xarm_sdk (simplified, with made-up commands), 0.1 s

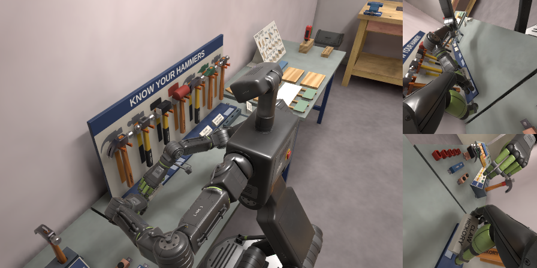R 434 194 131, 39 1 -92, -1 100 1, 95, tips 15 -13 123, 21 97 126, 4 97 126, -12 91 122, -28 92 108. L 358 372 199, 34 0 -94, 0 100 0, 29, tips 15 -25 124, 24 -69 125, 6 -69 125, -9 -40 66, -21 -39 59. Base. Camera -265 850 1186, 43 -66 -62, -85 -53 -2
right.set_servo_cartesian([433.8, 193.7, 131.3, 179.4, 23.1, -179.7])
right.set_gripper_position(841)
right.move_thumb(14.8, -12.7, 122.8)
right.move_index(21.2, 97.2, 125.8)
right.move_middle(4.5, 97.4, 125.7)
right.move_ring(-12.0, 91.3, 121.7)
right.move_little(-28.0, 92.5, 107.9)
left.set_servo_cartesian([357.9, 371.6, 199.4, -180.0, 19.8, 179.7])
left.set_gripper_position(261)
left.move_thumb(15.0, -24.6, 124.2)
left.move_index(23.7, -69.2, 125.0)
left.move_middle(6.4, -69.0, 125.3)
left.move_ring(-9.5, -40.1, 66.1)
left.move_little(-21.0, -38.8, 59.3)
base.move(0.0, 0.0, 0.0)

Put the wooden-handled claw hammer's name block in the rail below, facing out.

right.set_servo_cartesian([440.7, 193.0, 125.2, 179.4, 23.1, -179.7])
right.set_gripper_position(711)
right.move_thumb(14.8, 14.9, 127.5)
right.move_index(20.6, 79.7, 127.1)
right.move_middle(4.6, 83.9, 125.6)
right.move_ring(-12.1, 91.2, 121.7)
right.move_little(-28.0, 92.7, 108.6)
left.set_servo_cartesian([357.9, 371.7, 199.6, -180.0, 19.8, 179.8])
left.set_gripper_position(260)
left.move_thumb(15.1, -24.0, 124.2)
left.move_middle(6.4, -69.5, 125.3)
left.move_ring(-9.5, -40.0, 66.0)
left.move_little(-21.2, -38.9, 59.4)
